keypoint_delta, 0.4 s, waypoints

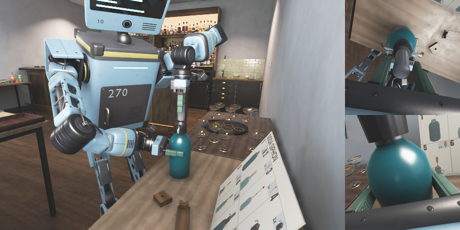R 48 355 757, 99 7 -13, -13 0 -99, 93. L 40 175 755, -1 100 1, -21 1 -98, 43. Base. Camera 480, 1 26 97, 100 -2 0

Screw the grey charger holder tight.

R500500499498500491500500510 L500500500510500539491500461 B500500500
